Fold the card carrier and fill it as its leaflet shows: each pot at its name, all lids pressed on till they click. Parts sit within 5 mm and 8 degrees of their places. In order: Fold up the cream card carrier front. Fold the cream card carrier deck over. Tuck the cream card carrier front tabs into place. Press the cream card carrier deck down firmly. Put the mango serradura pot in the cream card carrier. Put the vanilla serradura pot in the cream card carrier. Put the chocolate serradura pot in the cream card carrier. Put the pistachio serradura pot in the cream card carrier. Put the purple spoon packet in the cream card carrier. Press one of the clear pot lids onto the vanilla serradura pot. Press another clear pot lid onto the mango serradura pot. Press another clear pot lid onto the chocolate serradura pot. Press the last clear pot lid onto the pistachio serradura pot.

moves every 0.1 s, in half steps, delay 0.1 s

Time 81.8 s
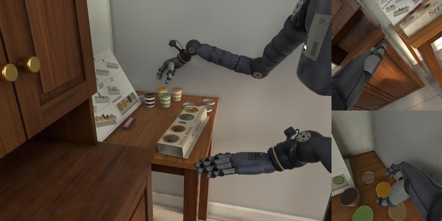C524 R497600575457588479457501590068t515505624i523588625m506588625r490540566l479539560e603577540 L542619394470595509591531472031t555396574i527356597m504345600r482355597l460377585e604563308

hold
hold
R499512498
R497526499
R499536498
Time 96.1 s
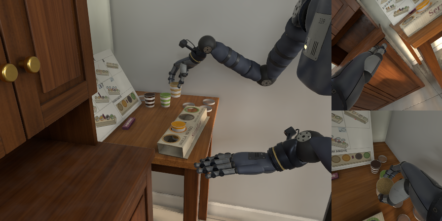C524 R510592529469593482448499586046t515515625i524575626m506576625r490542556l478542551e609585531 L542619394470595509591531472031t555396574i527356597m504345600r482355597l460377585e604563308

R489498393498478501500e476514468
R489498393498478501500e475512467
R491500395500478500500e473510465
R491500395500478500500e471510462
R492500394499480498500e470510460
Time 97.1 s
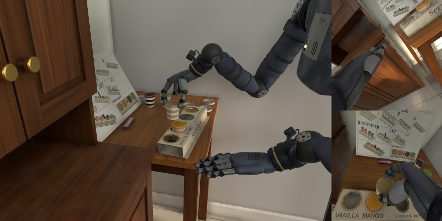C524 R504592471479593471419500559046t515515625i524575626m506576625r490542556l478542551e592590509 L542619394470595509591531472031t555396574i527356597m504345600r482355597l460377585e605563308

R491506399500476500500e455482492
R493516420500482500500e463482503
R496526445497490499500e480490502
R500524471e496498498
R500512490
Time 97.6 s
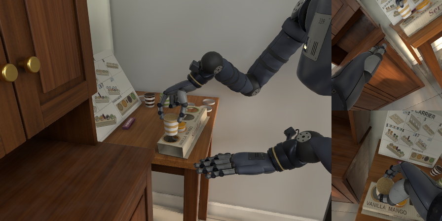C524 R503597452483593468412500548046t515515625i524575626m506576625r490542556l478542551e585587508 L542619394470595509591531472031t555396574i527356597m504345600r482355597l460377585e605563308

hold
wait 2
R500498500
R500500500
R503514501
R504532502
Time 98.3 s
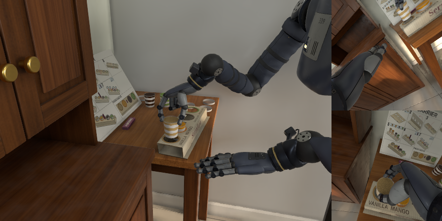C524 R503598452483593468412500548046t515515625i524575626m506576625r490542556l478542551e586587508 L542619394470595509591531472031t555396574i527356597m504345600r482355597l460377585e605563308

R503542501
R500544500
R500542500
R501536502
R501520502
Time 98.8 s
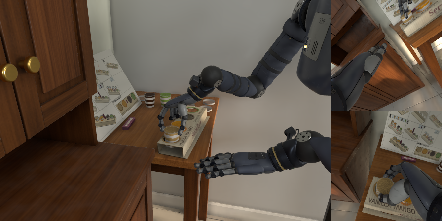C524 R503609452483593468412500548046t515515625i524575626m506576625r490542556l478542551e590589508 L542619394470595509591531472031t555396574i527356597m504345600r482355597l460377585e605563308

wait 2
R500502500t500509499i499495499m500495499
Rt500499500i500499500m500499500
Rt500498500i500502500m500502500
Rt500498500i500503500m500503500
Rt500497500i500504500m500504500
Rt500493500i500509500m500508500r500499502l500499501
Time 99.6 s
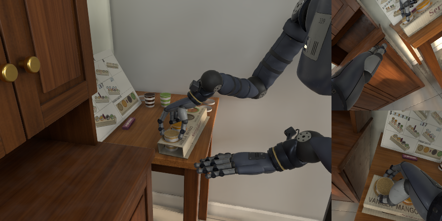C524 R503611452483593468412500548051t515512625i524578626m506579625r490542556l478542551e591590508 L542619394470595509591531472031t555396574i527356597m504345600r482355597l460377585e605563308

Rt500493500i500510500m500509500r501497503l501497503
Rr500498506l500499504
Rt500498500r500499504l500499503
Rr500500503l501499506
Rr500500502
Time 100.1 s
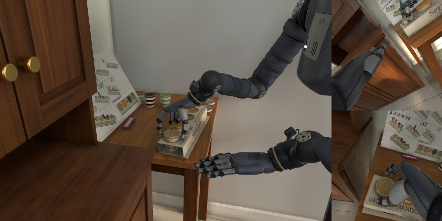C524 R503611452483593468412500548068t515505625i524588626m506588625r490540561l478540555e591590508 L542619394470595509591531472031t555396574i527356597m504345600r482355597l460377585e605563308

Rr500500502
R500488500r500500502
R499470503r500500502e486492505
R495456518500502500500r500500502e483488514
R490452546500504500500r500500502e488486528
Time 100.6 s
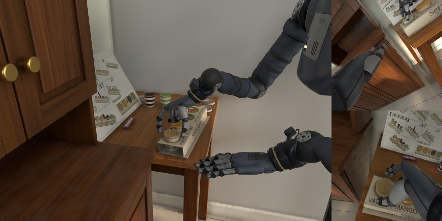C524 R503607453483593468412500548069t515505625i524588626m506588625r490540564l479539559e589588509 L542619394470595509591531472031t555396574i527356597m504345600r482355597l460377585e605563308

R486462571498508501500e498486540
R482480590498512504500
R479492600498514504500
R479498600497514502500
R479500600497514502500
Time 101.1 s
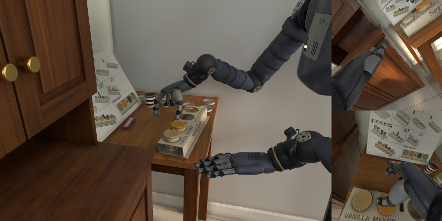C524 R498600474478592468417499556069t515505625i524588626m506588625r490540566l479539559e592585521 L542619394470595509591531472031t555396574i527356597m504345600r482355597l460377585e605563308

R477502601497514502500
R477500601497514502500e516482545
R480500601498514504500e515480543
R480500601498514504500e514482539
R479500600497512502500
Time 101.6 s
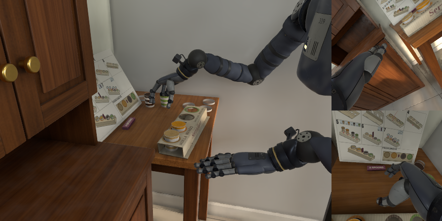C524 R492600502471591469425499566069t515505625i524588626m506588625r490540566l479539559e597581532 L542619394470595509591531472031t555396574i527356597m504345600r482355597l460377585e605563308

R477498601497512502500
R477500601498514504500
R479502600498514504500
R480500598498514504500
R481500596497514502500
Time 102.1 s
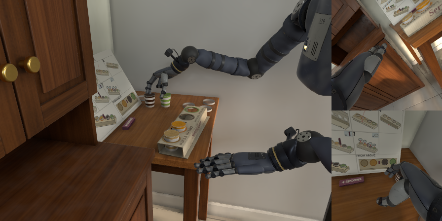C524 R487600529465589470434500575069t515505625i524588626m506588625r490540566l479539559e598576539 L542619394470595509591531472031t555396574i527356597m504345600r482355597l460377585e604563308

R480500591498512501500e492478520
R483500577499510503500e491480516
R488500560499508503500
R493500536498506501500
R497498514500504500500
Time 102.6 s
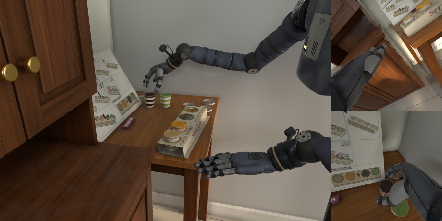C524 R482600550461588471441500581069t515505625i524588626m506588625r490540566l479539559e596572542 L542619394470595509591531472031t555396574i527356597m504345600r482355597l460377585e605563308

hold
hold
R500500500
R498508501
R492520503
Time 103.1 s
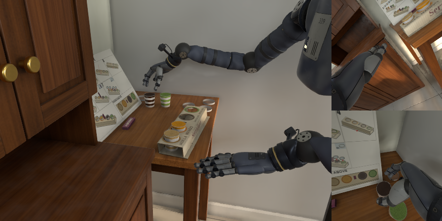C524 R482600551461588472442500581069t515505625i524588626m506588625r490540566l479539559e595572542 L542619394470595509591531472031t555396574i527356597m504345600r482355597l460377585e605563308

R491530504
R493536505
R498538501
R500536500
R502526499
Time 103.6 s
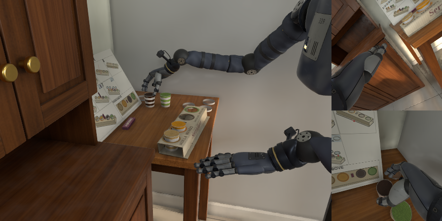C524 R480609551461588472442500581069t515505625i524588626m506588625r490540566l479539559e595574539 L542619394470595509591531472031t555396574i527356597m504345600r482355597l460377585e605563308

R502512499
hold
hold
Rt500503500i500497500m500496500
Rt500504500i500496500m500495500
Rm500495500
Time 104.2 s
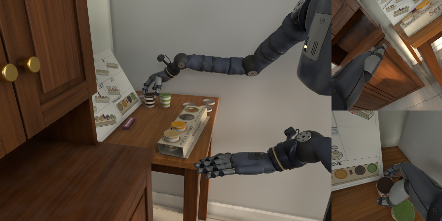C524 R481611551461588472442500581064t515507625i524586626m506585625r490540566l479539559e595575539 L542619394470595509591531472031t555396574i527356597m504345600r482355597l460377585e605563308

Rt500504500i500496500m500495500
Rt500504500i500496500m500495500
Rt500504500i500496500m500495500
Rt500504500i500495500m500495500
Rt500504500i500495500m500495500
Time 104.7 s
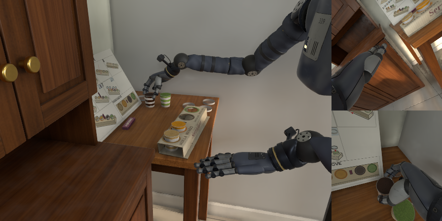C524 R481611551461588472442500581052t515512625i524580626m506578626r490540566l479539559e595575539 L542619394470595509591531472031t555396574i527356597m504345600r482355597l460377585e605563308

Rt500504500i500495500m500495500
Rt500499500i500494500m500500499
Ri500498500
Rt500507499i500498499m500496499r500501499
Rt501516498i499496499m500492499r500500497l500500498
Rt501520497i499493498m500490498l501500497
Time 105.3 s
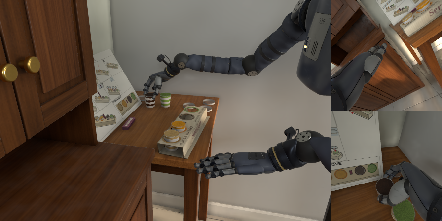C524 R481611551461588472442500581049t515513624i524576625m506576625r490540565l479539559e595575539 L542619394470595509591531472031t555396574i527356597m504345600r482355597l460377585e605563308

Ri499492499r500500497
Ri499491499m500490498r500500497l501501497
Ri499491499r500500497
Rr500500497l500500498
R500496500t501518497r500500497l500500498
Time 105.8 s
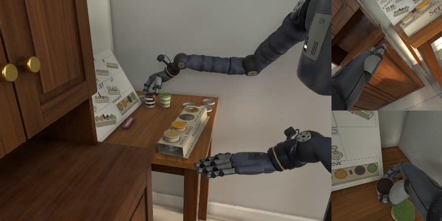C524 R481611551461588472442500581047t515514624i524575625m506576625r490540561l479540555e595575539 L542619394470595509591531472031t555396574i527356597m504345600r482355597l460377585e605563308

R502480499
R504458495
R516442477500498500500m500490497r500501498l500501498
R533438456500496500500
R548456435500492500500e537502516
